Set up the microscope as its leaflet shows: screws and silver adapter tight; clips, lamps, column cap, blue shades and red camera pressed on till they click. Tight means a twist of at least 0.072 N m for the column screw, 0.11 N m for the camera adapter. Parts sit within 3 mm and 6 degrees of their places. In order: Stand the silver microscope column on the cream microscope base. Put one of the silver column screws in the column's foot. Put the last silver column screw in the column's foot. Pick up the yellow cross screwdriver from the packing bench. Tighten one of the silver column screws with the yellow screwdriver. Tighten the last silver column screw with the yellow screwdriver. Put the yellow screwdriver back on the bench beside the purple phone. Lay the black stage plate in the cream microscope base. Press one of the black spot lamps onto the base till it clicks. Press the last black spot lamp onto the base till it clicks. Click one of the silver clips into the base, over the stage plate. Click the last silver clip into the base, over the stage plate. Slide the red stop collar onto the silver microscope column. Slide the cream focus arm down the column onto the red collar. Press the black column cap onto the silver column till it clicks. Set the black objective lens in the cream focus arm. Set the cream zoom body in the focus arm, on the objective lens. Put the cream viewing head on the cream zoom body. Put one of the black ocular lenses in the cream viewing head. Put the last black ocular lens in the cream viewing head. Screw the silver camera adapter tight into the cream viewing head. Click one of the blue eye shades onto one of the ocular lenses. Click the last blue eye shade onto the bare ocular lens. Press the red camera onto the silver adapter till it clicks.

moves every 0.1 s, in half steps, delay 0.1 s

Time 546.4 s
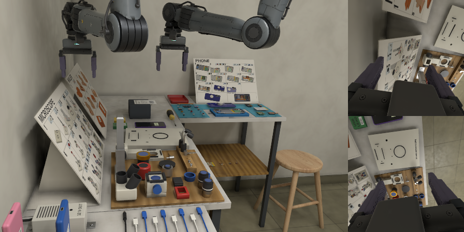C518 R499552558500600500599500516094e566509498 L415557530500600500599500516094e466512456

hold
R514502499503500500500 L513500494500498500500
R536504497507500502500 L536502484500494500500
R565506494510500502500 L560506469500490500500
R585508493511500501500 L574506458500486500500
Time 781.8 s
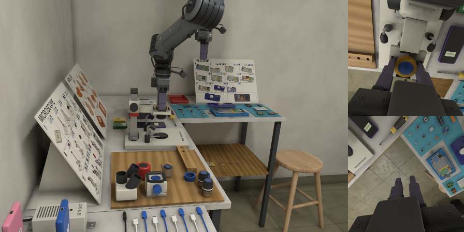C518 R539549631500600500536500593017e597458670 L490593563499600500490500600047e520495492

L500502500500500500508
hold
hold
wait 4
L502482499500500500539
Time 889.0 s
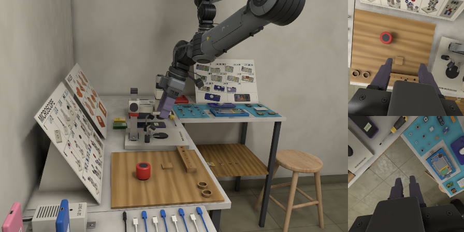C518 R539549631500600500536500593017e597458670 L489585497469595495485500599058e555490437

L463576442501498494500
L463574442502498493500
L465572444502500493500
L471562452501500494500
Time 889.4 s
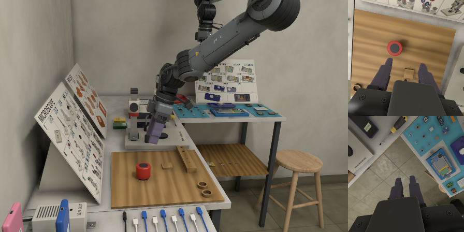C518 R539549631500600500536500593017e597458670 L481602484473596496484500599058e551493443

L477548462
L485532476500498497500
L494514489
L499502498500500500500e492498496
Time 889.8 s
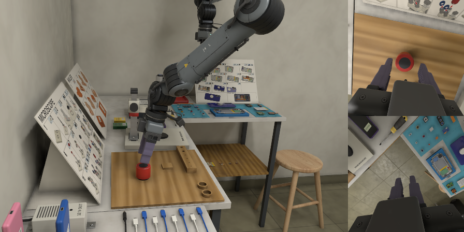C518 R539549631500600500536500593017e597458670 L477611477476597496483500599058e546495446

hold
hold
hold
hold
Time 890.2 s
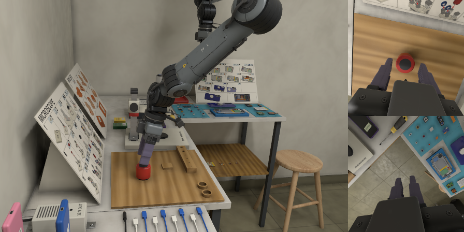C518 R539549631500600500536500593017e597458670 L477611477476597496484500599058e546494446

L500524500
L500546500
L500552503
L499546498
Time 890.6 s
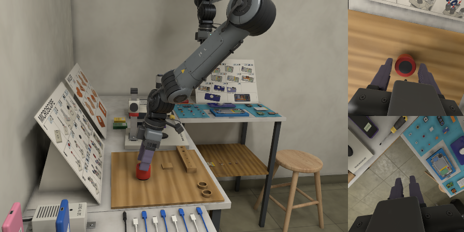C518 R539549631500600500536500593017e597458670 L477619477476597496484500599058e542497452

L500528500
hold
hold
L500500497500500500460
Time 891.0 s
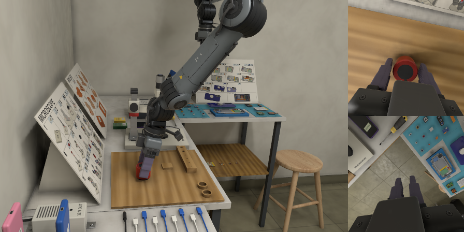C518 R539549631500600500536500593017e597458670 L477623477476597496484500599058e540497455

L499500498500500500460
L500500500500500500460
hold
L500500500500500500490
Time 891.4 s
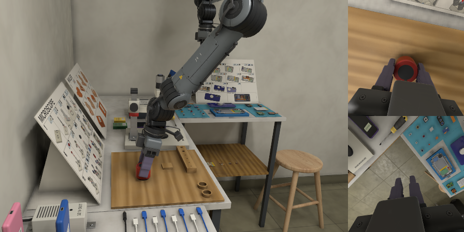C518 R539549631500600500536500593017e597458670 L477623477476597496484500599047e540497455

L500500500500500500490
L500500500500500500490
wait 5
L501480507
L502456519
L505434532
L505422545500502500500
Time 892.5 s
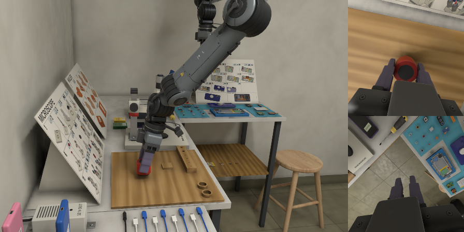C518 R539549631500600500536500593017e597458670 L477616480476597496484500599047e545496450

L506414552
L507412553e523490474
L507410553
L506408555
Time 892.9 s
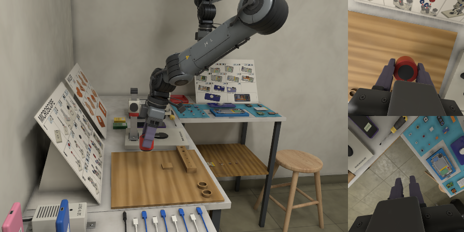C518 R539549631500600500536500593017e597458670 L479597491476597496485500599047e551494444

L507410556500502500500
L505410557
L507410556
L507410556
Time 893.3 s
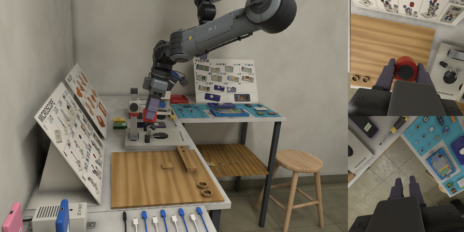C518 R539549631500600500536500593017e597458670 L480577503476597496486500599047e554494445

L507412556500502500500
L506416562
L507426572
L510438582498502501500
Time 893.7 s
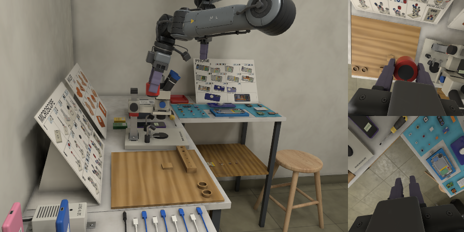C518 R539549631500600500536500593017e597458670 L482558516475597497487500599047e552496450

L512456594
L511472599501502502500
L514488602
L515498604500502500500
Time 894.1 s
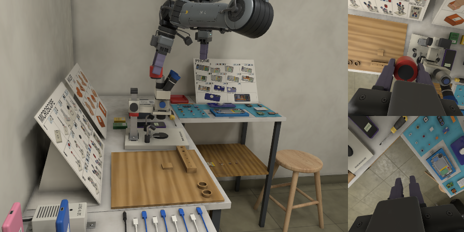C518 R539549631500600500536500593017e597458670 L484549536474597497488500599047e539499460

L514500602500504500500
L512502594
L511506571
L508508548
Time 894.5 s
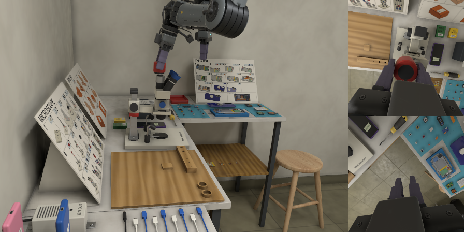C518 R539549631500600500536500593017e597458670 L487550558474597497490501599047e530499475

L503506523
hold
hold
hold
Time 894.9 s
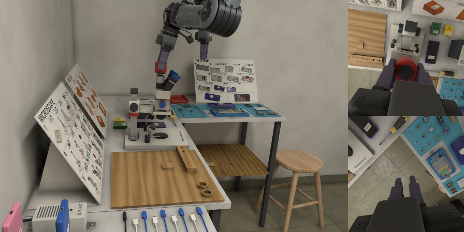C518 R539549631500600500536500593017e597458670 L487551562474597497490500599047e530499477

hold
L497502500501502489500
L493504501502502480500
L494506502501500476500
L494504499502498477500
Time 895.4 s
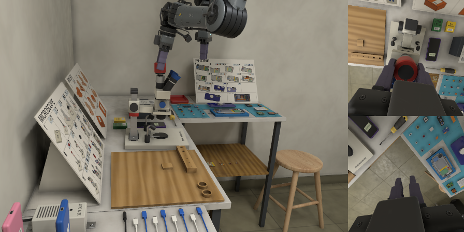C518 R539549631500600500536500593017e597458670 L486552562484599499491500600047e538501484

L496504498501500486500
L500504497
L503502500
L506500501
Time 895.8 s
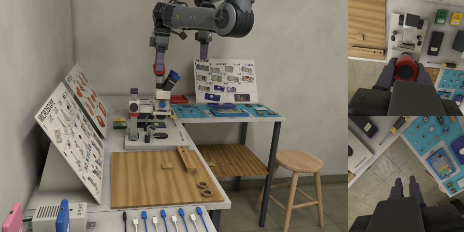C518 R539549631500600500536500593017e597458670 L486553562493600499491500600047e541501487

L504500502500498503500
L503502500499498508500
L503502500499500514500
L503502500500502516500
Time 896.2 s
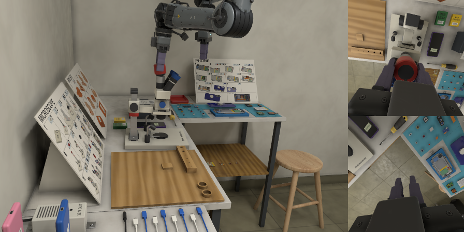C518 R539549631500600500536500593017e597458670 L487553562488599498490500599047e537501483

L503502500500500518500
L503502500498500520500
hold
hold
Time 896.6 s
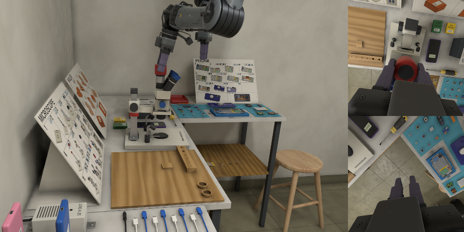C518 R539549631500600500536500593017e597458670 L487553562474597497490500600047e529499477

L503500500500500500500
hold
hold
L500504500
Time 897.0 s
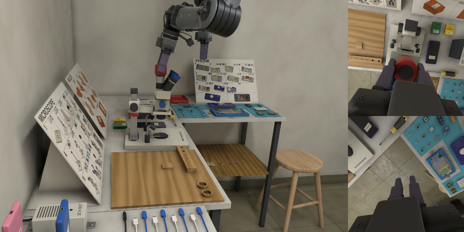C518 R539549631500600500536500593017e597458670 L487553562474596497490500600047e529499477

L500510500
L500514500
L499518498
hold
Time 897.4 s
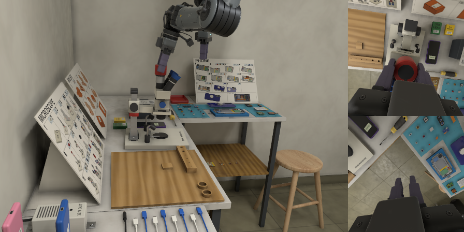C518 R539549631500600500536500593017e597458670 L487554562474597497490500600047e529499478

hold
L500516497
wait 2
L500508500
L500502500500500500510
L500500500500500500508
hold
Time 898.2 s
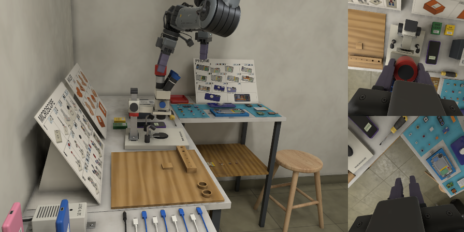C518 R539549631500600500536500593017e597458670 L487554562474596497490500600047e529499478

hold
hold
hold
hold
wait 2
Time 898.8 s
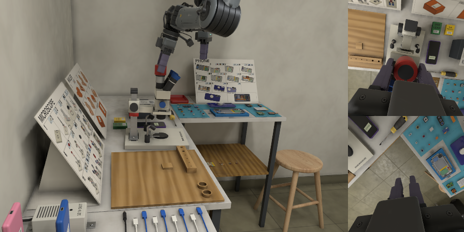C518 R539549631500600500536500593017e597458670 L487554562474596497490500600055e529499478

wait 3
L500480500
L502462499500500500539
L506458501
L514462501
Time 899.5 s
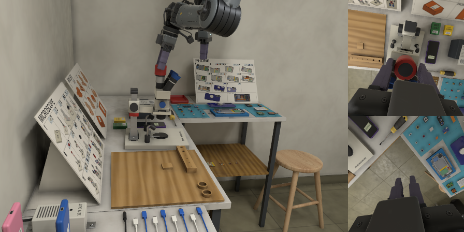C518 R539549631500600500536500593017e597458670 L487548562474596497490500600055e529499477

L532470505
L551478505500500500495e509502498
L565480504
L569480506500500500505
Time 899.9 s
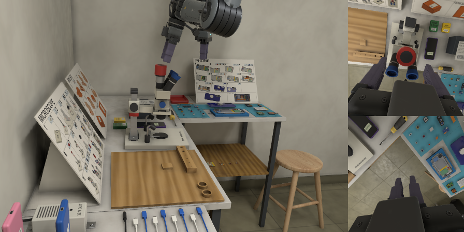C518 R539549631500600500536500593017e597458670 L496542563474596497490500600094e531500477

L558482505
L541488503
L521494501
hold
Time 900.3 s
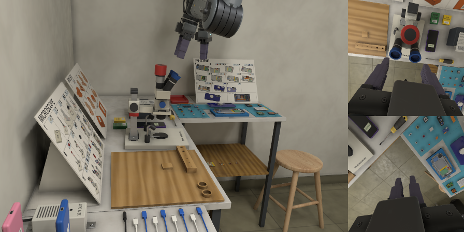C518 R539549631500600500536500593017e597458670 L507539564473596497490500600062e531500476

hold
hold
hold
hold
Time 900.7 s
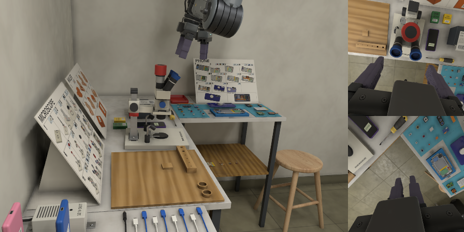C518 R539549631500600500536500593017e597458670 L507539564474596497490500600094e531500477

hold
hold
hold
hold
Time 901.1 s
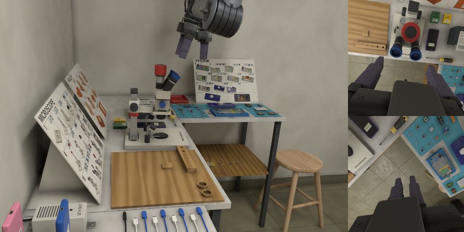C518 R539549631500600500536500593017e597458670 L507539564474596497490500600094e531500477

hold
hold
hold
hold
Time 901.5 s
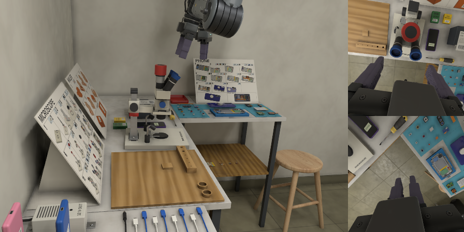C518 R539549631500600500536500593017e597458670 L507539564474596497490500600094e531500477

done
